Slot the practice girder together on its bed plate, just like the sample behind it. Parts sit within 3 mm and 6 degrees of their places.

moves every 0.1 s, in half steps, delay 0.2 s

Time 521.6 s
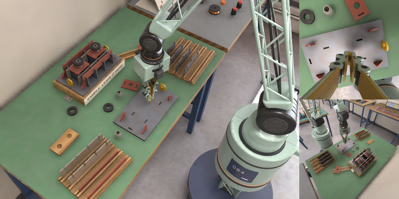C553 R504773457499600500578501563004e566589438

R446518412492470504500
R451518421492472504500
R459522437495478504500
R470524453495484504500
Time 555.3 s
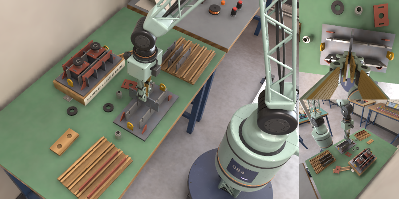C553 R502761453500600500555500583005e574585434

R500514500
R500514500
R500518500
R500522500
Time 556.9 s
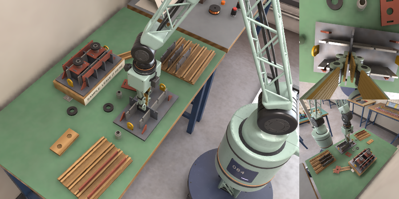C553 R502778452500600500555500583005e560592437

R500502500
hold
hold
R500498500
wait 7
R500500500500500500513
hold
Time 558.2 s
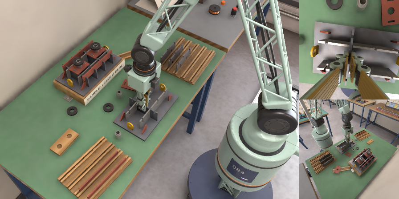C553 R502779452500600500555500583005e559592438

hold
hold
hold
hold
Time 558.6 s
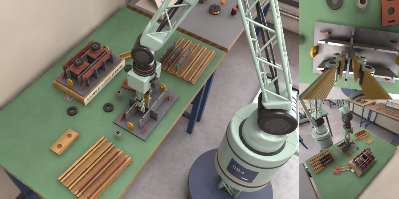C553 R502779452500600500555500583019e559592438

R500490500
R500476500
R502450501
R502430504
R511420516500508500500
R519428532500518500500
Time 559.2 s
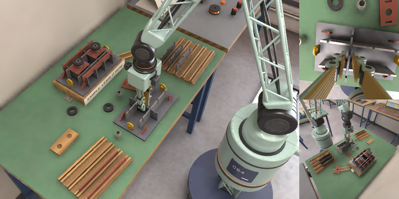C553 R502769453500600500555500583019e568588435

R534452555500532500500
R547478575500542497500
R557498590500550497500
R561508595501554498500
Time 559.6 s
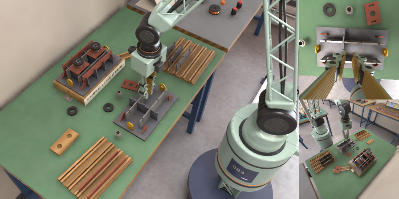C553 R507758461498600500568501573019e581584437

R563512599502556497500
R563514599504556495500
R563514599504556495500
R563512599505556496500
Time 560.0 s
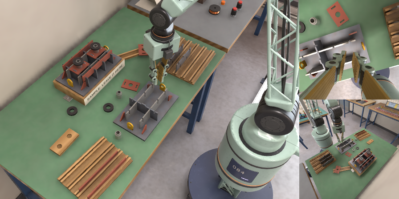C553 R519760481498600498591503542019e586584446

R562512598505556496500
R562512598506556495500
R563512599506556495500
R562514598505554494500
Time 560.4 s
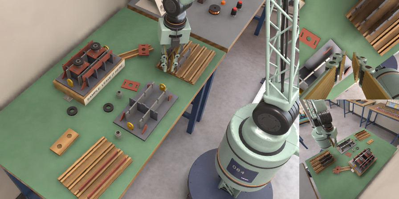C553 R532762501498600497600502503019e589585456

R559514591504550495500
R552514581505546496500
R544514565506538495500
R532520551506528495500
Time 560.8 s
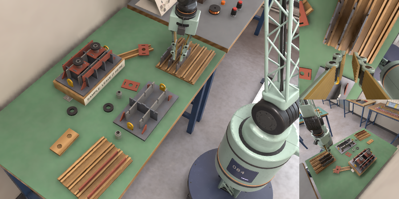C553 R545764520498600497594501465019e592587466

R521518536504520495500
R514512521504512498500
hold
hold
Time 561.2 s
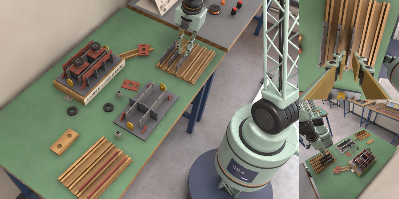C553 R551768530499600499585500448019e592589472

R500500500
R502500501501500498500
hold
hold
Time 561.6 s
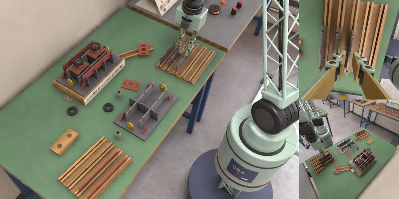C553 R551768530499600500585501447019e592589472

R500508500
R500518500
R500530500
R501538498
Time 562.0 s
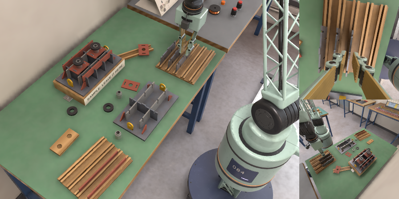C553 R551769530500600500585500447019e591589473

R500538500
R500534500
R500522500
R500514500
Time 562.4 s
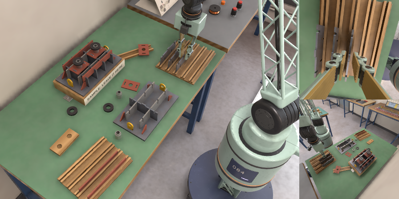C553 R551777530500600500585500447019e587593479

R500506500
hold
hold
hold
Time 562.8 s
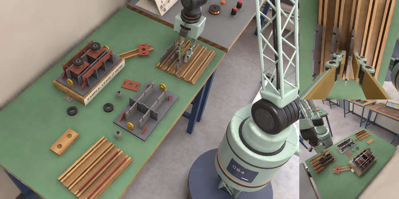C553 R551779530500600500585500447019e586593480

hold
hold
R500500500500500500481
hold
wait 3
